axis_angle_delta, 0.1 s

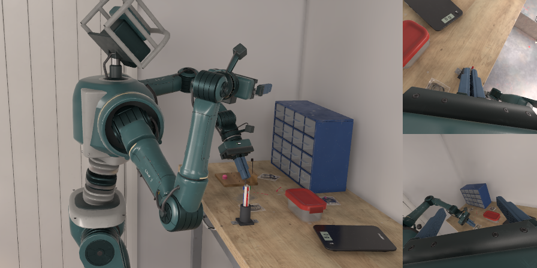R 320 -362 1401, 67 74 -7, 73 -67 -15, 110. L 447 -68 1043, 19 -59 -78, -94 -33 2, 4. Base. Camera -115 -1514 1576, 26 93 -25, 96 -26 3

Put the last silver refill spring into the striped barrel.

right position: 0.0 0.0 0.0
left position: 0.0 -0.5 -0.2; rotation: 0.79 -0.61 0.05 0.1; gripper: 0.0
base: 0.0 0.0 0.0
